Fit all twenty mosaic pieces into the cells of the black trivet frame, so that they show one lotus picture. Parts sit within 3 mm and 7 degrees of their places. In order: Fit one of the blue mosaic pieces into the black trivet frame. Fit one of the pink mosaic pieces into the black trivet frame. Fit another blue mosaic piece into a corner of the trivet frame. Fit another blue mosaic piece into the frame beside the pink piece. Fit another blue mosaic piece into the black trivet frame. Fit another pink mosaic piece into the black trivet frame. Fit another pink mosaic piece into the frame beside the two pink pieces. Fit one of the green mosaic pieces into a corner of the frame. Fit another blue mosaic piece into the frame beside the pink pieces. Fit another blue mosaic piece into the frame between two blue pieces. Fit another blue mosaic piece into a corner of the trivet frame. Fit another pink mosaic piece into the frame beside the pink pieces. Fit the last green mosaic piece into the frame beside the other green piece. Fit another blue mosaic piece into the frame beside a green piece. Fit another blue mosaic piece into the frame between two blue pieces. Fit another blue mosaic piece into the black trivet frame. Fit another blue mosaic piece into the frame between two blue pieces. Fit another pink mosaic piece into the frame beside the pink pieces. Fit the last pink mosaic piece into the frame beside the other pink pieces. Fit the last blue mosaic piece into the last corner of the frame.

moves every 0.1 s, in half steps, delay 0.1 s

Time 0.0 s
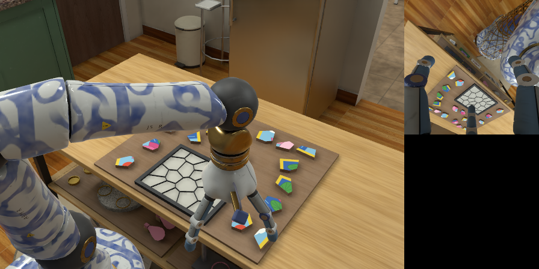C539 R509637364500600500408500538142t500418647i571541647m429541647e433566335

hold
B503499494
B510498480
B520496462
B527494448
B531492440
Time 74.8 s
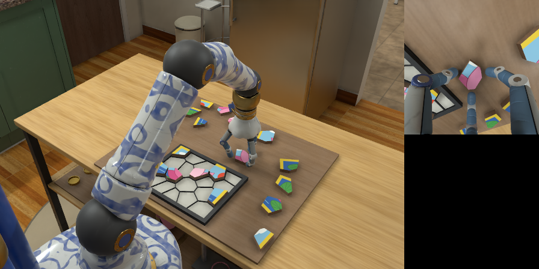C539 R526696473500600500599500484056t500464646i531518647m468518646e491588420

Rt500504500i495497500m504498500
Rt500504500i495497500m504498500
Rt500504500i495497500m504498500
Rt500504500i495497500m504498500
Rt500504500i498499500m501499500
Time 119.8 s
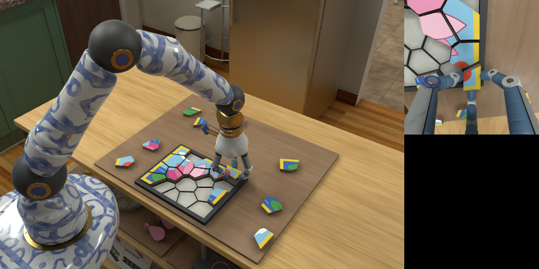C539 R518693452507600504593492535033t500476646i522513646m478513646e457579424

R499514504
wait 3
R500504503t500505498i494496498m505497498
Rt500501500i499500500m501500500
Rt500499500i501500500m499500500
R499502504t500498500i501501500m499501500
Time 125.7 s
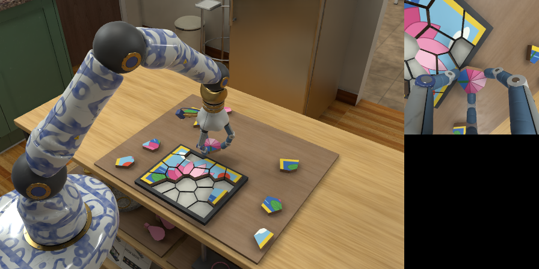C539 R499687471496599514562492578052t500467646i530518646m469517647e454577422

R438502390506552505500
R444506402505546504500i489492497
R452510418503538502500
R467510445502526501500
R481508468502516501500
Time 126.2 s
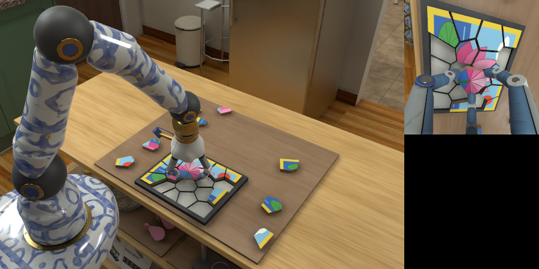C539 R485688446501598520587489548052t500467646i530517647m470518646e436567412

R493506490
R499504502499502502500
hold
R501504506
hold
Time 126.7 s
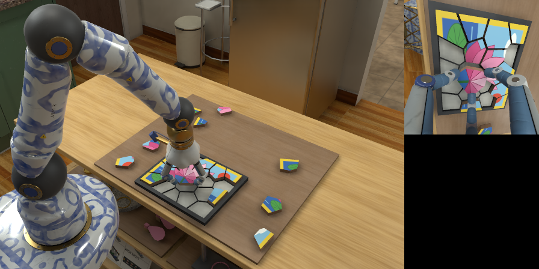C539 R485688445501598520588490546052t500467646i530517647m470518646e435567411

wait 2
R501510506
R501518506498498499500
R499524504
R500524503
R500520503
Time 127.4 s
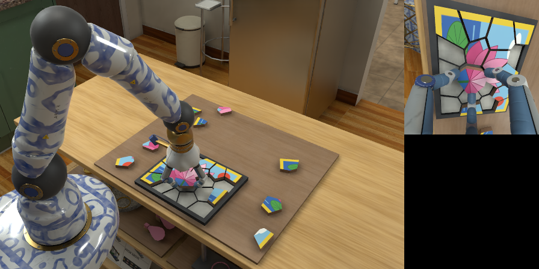C539 R485692445501598520587489547052t500467646i531517647m470518646e438568412

R502516504
R501510506
hold
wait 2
R501504506t500504499i494496498m506497498
R501506506t500501500i499500500m501500500
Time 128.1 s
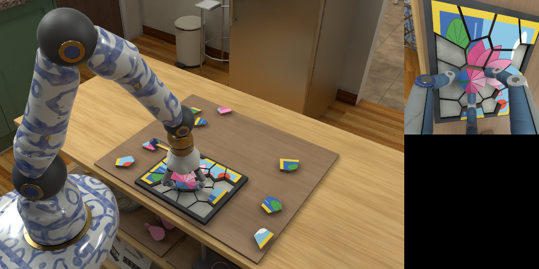C539 R485694445501598520587489547053t500467646i531517647m470518646e440568412

Rt500499500i501501500m499500500
R499502504t500499500i501501500m499501500
R499488504t500498500i502501500m498501500
R501472508t500497500i502501500m498501500
R501470526498494499500t500493500i504503500m496502500
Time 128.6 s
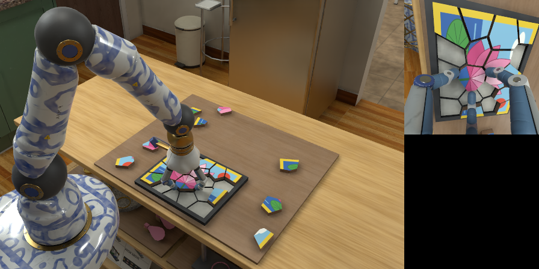C539 R485691445502598520587489547058t500464647i533519647m467519647e437567412

R501478548497484500500
R504490581494472501500
R506500608493462500500
R505504629493454500500i501500500
R504504641491448498500m499500500
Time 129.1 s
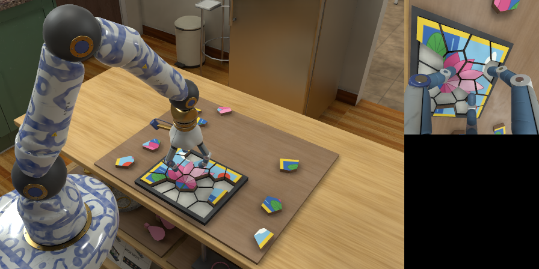C539 R486687470496599514568492573067t500458647i536521647m464521647e443571420

R504504646491446498500e561542546
R503506648492446497500e557548551
R504506646494448495500
R503504648495446494500
R503504648495446494500
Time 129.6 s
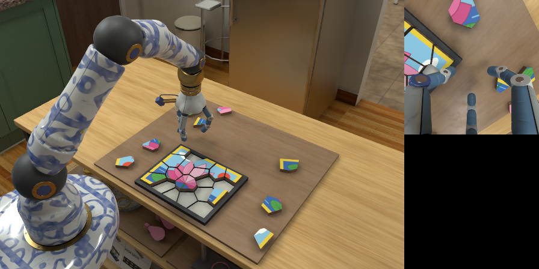C539 R487687503495600505530497595067t500458647i536521647m464521647e457586442

R504504644495448494500
R504512631496454492500
R504522614498460493500
R504522581501472496500
R504518551502484497500
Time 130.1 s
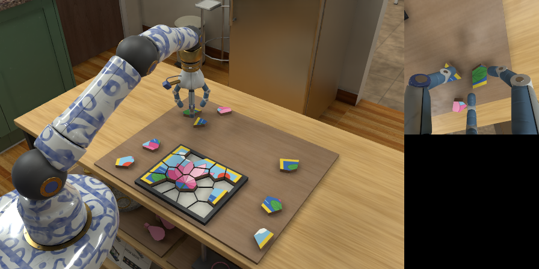C539 R487690533498600499492500600067t500458647i536521647m464521647e458608465

R505508526502492497500
hold
hold
hold
hold
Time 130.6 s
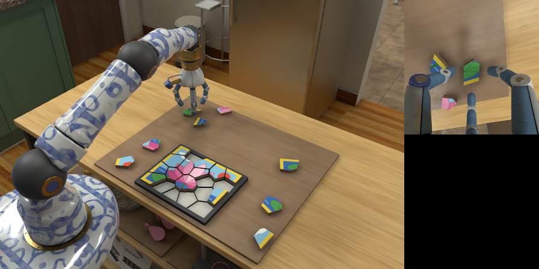C539 R488691535500600500488499599067t500458647i536521647m464521647e458611467

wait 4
R502504507
hold
hold
hold
R502512507499500502500t500505500i495497500m504498500
R500520507500500503500
R500526507t500505500m504498500
R501524506t500505500i495497500m504497500
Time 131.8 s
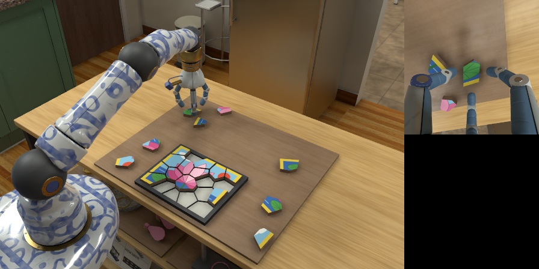C539 R487693535498600501488499599060t500462647i533519647m467519647e458612467

R501518506t500505500i495497500m504497500
R501512506t500505500i495497500m504497500
Rt500505500i495497500m504498500
Rt500505500i495497500m505498500
R502504507t500505500i495497500m505498500
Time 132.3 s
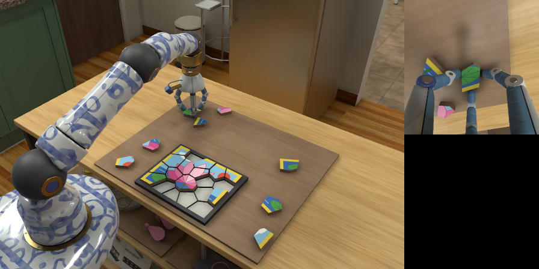C539 R487696535498600501488499599045t500470647i526515647m472516647e459612467

Rt500505500i495497500m504498500
Rt500505500i495497500m504497500
Rt500499500i499500500m504497500
Rt500503499i495497498m504498499
Rt500507497i491494496m508496497
R504502505t500508497i491494496
R504488505
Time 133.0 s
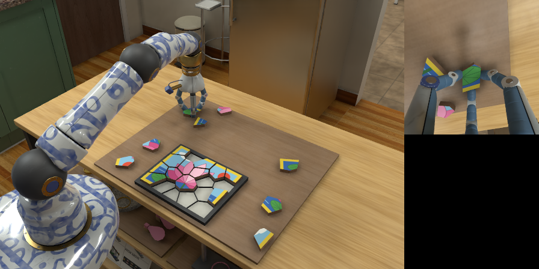C539 R487696535498600501488499599036t500474647i522513647m477513647e459613467

R502472504499502502500m506496497
R499466494499512502500i492494496
R496470479498526499500m507496497
R493476460497546498500
R491482443496564499500t500508497i492493496
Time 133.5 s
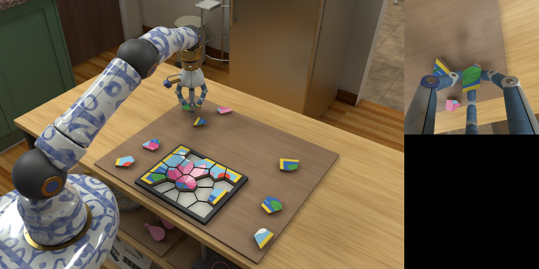C539 R487689531499600500502500600035t500474646i521513647m477513646e457604463

R488490430494576501500i491492496m508495497e495416424
R485498421494584501500t500509497i490492495m510494496
R484502418493588502500
R484502418495590504500
R484502418495588504500i490492495m509495496
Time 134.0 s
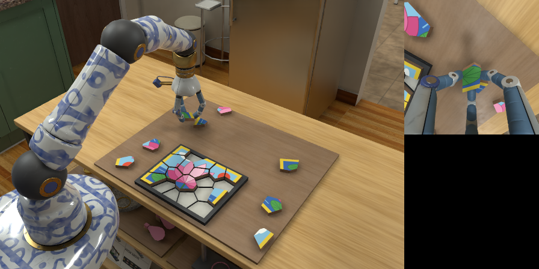C539 R482687509497600497573504568035t500474646i521513646m478513646e452588451

R484502418494588505500
R484502418495588506500
R484502418495588506500
R483502417495588506500
R484502415498588506500
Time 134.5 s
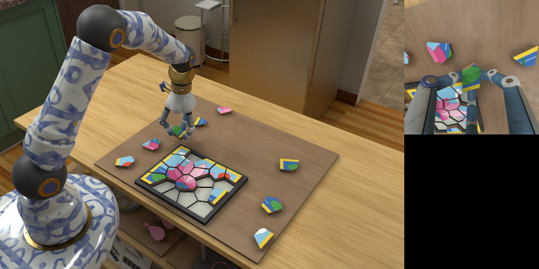C539 R478687488491600499600509502035t500474647i521513646m478513646e444576440

R486502416498586506500
R483502417500586507500
R483504417500588507500t500510496i490491495
R483502417500588507500
R483502417501586506500
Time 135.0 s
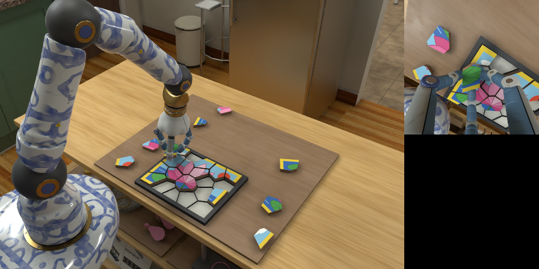C539 R473687465487599508570515430035t500474646i522512646m478513646e434568427

R483502420502584504500
R483506427502576504500
R486508439502564504500
R490508460500544503500
R494506478499526502500
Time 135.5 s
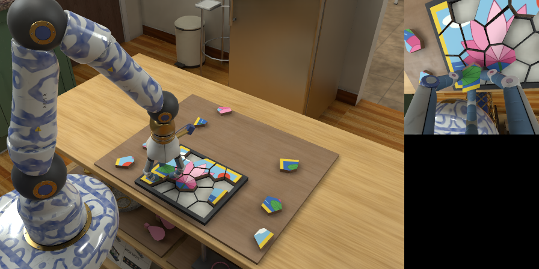C539 R469688446492598519509519402035t500474646i522512646m478513646e424564417

R498506493
hold
Ri491490496m506494498
hold
hold
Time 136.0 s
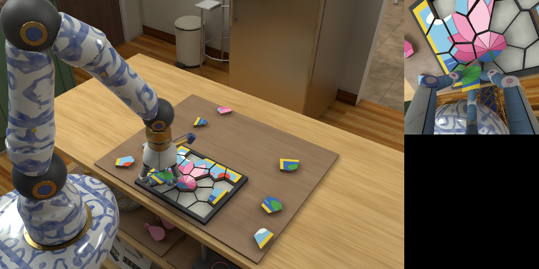C539 R468688443493598519502519402034t500474646i522512647m479512646e424564417

hold
hold
R502508501498498503500
R501516498496494505500
R502522501
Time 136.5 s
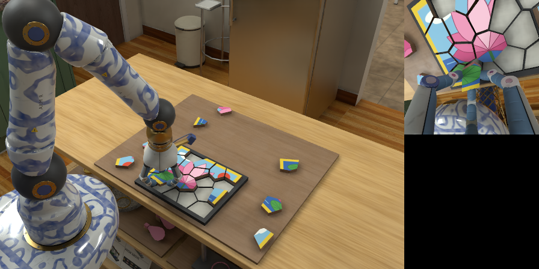C539 R469690443491598518504518402034t500474646i522512647m479512646e426564418

R500522503
R499518504i491490495m505495498
R499514504
hold
R500502503498500499500
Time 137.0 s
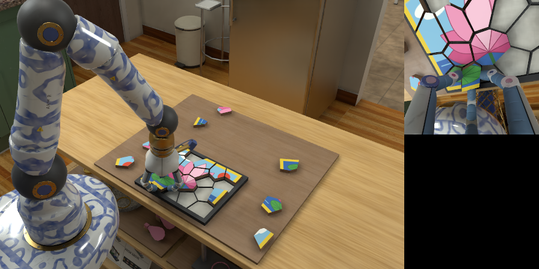C539 R469694443491598517504518402034t500474646i522512647m479512646e430566419

hold
R499502504
Rt500507497i493492496m503497498
Rt500503499i498497499m501499499
R499504504t500499500i501500500m499500500
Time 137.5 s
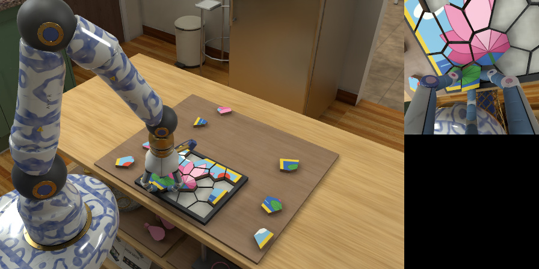C539 R469694443491598517504518402035t500473646i522512647m479512646e430566419

Rt500499500i501501500m499501500
R499500504t500498500i502501500m498501500
R499486504t500498500i502501500m498501500
R502472507t500494500i506503500m495503500
R506470522497494500500t500493500i508504500m492504501
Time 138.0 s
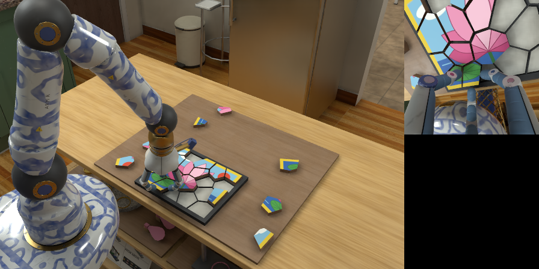C539 R469690443491598517504518402042t500469647i525514647m476514646e427565418

R511478541497484500500
R521490569494474498500i503502500
R530498590494466495500m498502500
R537502611494458495500m499501500e551522536
R539504620495454494500
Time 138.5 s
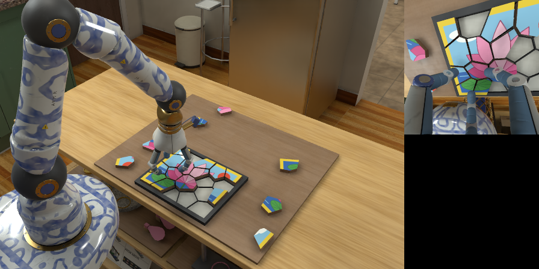C539 R475687461490599510529513405055t500464647i531518647m469518647e433568426

R541504624495452494500
R540502626494452491500
R540502626497452490500
R539504625497450490500
R540504623497450490500
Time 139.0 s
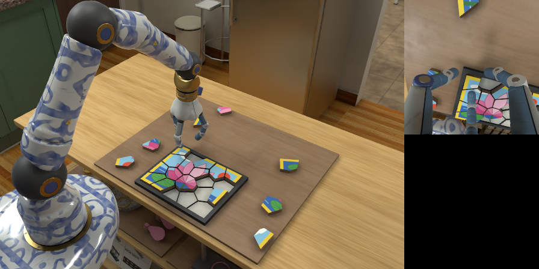C539 R485687492494600502568505427055t500464647i531518647m469518647e444579445

R538506622499452492500
R535514609500458490500
R530522593502464491500
R522522567502474494500
R514518541502484497500
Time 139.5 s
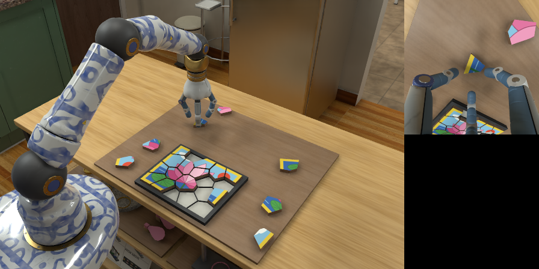C539 R494690517500600500589500454055t500464647i531518647m469518647e451595461

R507512520
hold
hold
hold
hold
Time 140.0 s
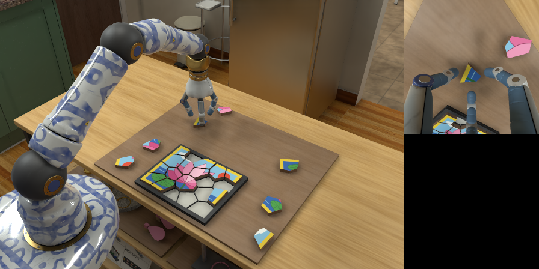C539 R495691519501600501590499457055t500464647i531518647m469518647e451597462

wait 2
R499512504t500505500i495497500m505497500
R499522504499498502500
R499526504t500505500i495497500
R501524506t500505500i495497500m505497500
R502518504t500505500i495497500m505497500
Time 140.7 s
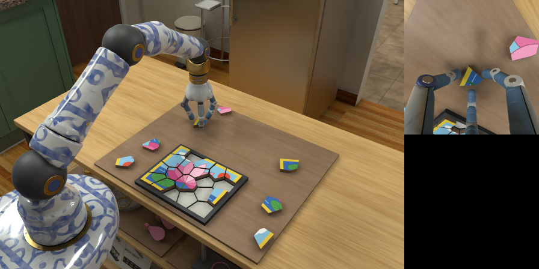C539 R494695519501600501591500458041t500471647i524514647m475514647e452599463

R502514504t500505500i495497500m505497500
Rt500505500i495497500m505497500
Rt500505500i495497500m505497500
Rt500505500i495497500m505497500
Rt500501500i497498499m502499499
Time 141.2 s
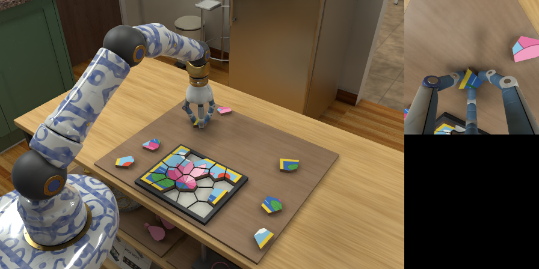C539 R494696519501600501591500458030t500477647i519511648m480511647e452599463

Rt500504498i493496496m506496497
Rt500507496i489494494m511494494
Rt500509496i488493494m512494494
Ri489494495
R501500506
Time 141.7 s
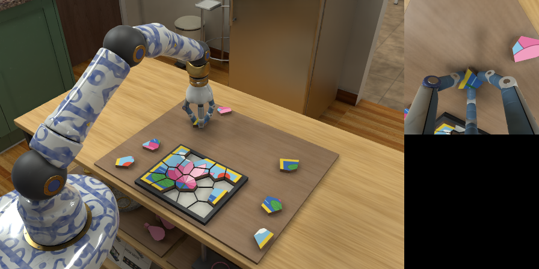C539 R494696519501600501591500458027t500477646i518510646m481510646e452599463

R501486506
R500472500
R496468485500492500500
R492470464501484498500e502440434
R486476436502470497500
